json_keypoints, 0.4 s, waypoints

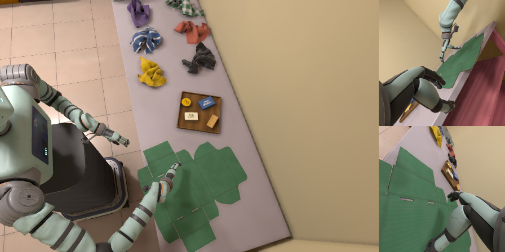R 540 -206 52, 23 -9 -97, 57 82 6, 81, tips 12 -31 89, 18 110 89, 3 110 91. L 329 16 66, 35 -24 -90, -80 43 -43, 40, tips 13 -11 104, 18 -64 105, 4 -64 105. Base. Camera 446 -418 1180, 19 37 -91, 96 -25 10
{"right": {"points": [512.1, -195.2, 168.3, 511.4, -247.1, 49.0, 568.2, -164.3, 55.0], "thumb": [12.4, -30.8, 88.8], "index": [17.8, 110.1, 89.4], "middle": [3.3, 110.3, 91.0]}, "left": {"points": [286.7, 45.1, 174.1, 305.2, 29.3, 52.8, 353.3, 3.5, 78.5], "thumb": [12.9, -11.0, 104.3], "index": [17.6, -63.8, 105.2], "middle": [3.6, -64.0, 105.3]}, "base": [0.0, 0.0, 0.000]}

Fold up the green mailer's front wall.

{"right": {"points": [540.9, -249.8, 152.7, 560.5, -305.5, 36.8, 594.3, -210.8, 40.7], "thumb": [11.7, -31.2, 88.9], "middle": [3.3, 109.9, 91.3]}, "left": {"points": [265.1, -37.8, 173.4, 297.7, -65.7, 58.7, 331.0, -90.5, 84.6], "thumb": [12.9, -17.9, 104.3], "index": [17.6, -60.5, 105.1], "middle": [3.6, -61.2, 104.8]}, "base": [0.0, 0.1, 0.000]}
